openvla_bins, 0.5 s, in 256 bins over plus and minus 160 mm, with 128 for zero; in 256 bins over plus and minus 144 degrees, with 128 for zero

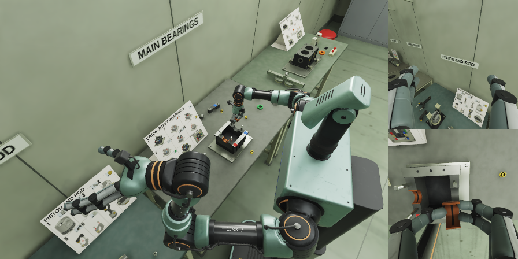R 279 -62 1488, 7 64 76, 65 -61 45, 18, tips 0 -20 130, 12 15 131, -12 15 131. L -230 105 503, -97 7 25, 12 -73 67, 126, tips 0 75 145, 12 -74 147, -12 -74 147. Base. Camera 1315, -7 -64 -77

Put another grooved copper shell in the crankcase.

138 164 175 134 133 125 5 128 128 128 128 128 128 128 128 128 128 128 128 128 128 128 255 128 128 128 128 128 128 128 128 128 128 128 128
